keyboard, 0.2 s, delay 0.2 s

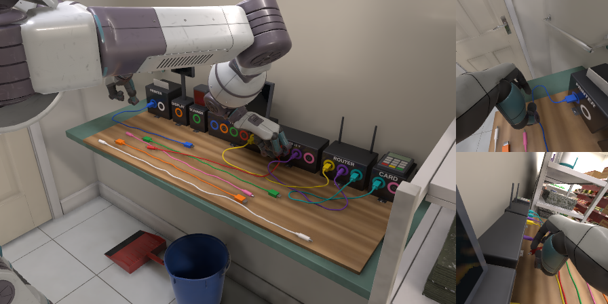R 154 675 1123, 39 92 3, 65 -25 -72, 0, tips 10 55 132, 28 71 136, 9 57 77. L -377 621 1417, 13 96 24, 84 2 -54, 13, tips 24 -35 133, 26 -82 135, 9 -54 93. Base. Camera 730, 0 51 86, 100 0 0

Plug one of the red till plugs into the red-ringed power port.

R> a10 r3 s17 k1 q2 j1 thumb -1 2 -2 index 0 -2 -2
